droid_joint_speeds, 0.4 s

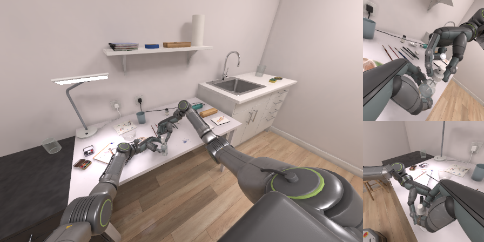R joints 43 29 68 74 -98 -10, 694 -265 131, -45 42 -79, 77 63 -10, 11, tips 18 36 148, 18 76 149, 8 54 75, -12 51 67, -26 49 61. L joints 56 -14 31 67 -56 -11, 695 -260 62, -47 -75 -47, -85 53 0, 37, tips 19 -27 148, 28 -81 149, 8 -82 149, -12 -51 66, -26 -50 60. Torso joints 667. Head -32 34. Camera 132 -49 674, 70 -44 -56, -53 -85 0

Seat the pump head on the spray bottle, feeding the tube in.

[0.00, 0.00, -0.01, 0.00, 0.00, -0.01, 1.00, 0.000, 0.000, 0.000, 0.000, 0.000, 0.000, 0.000, 0.000, 0.000, 0.000, 0.000, 0.000, 0.000, 0.000, 0.000, 0.00, 0.00, 0.00, 0.00, 0.00, 0.00, 0.80, 0.000, 0.000, 0.000, 0.000, 0.000, 0.000, 0.000, 0.000, 0.000, 0.000, 0.000, 0.000, 0.000, 0.000, 0.000, 0.000, 0.00, 0.00]
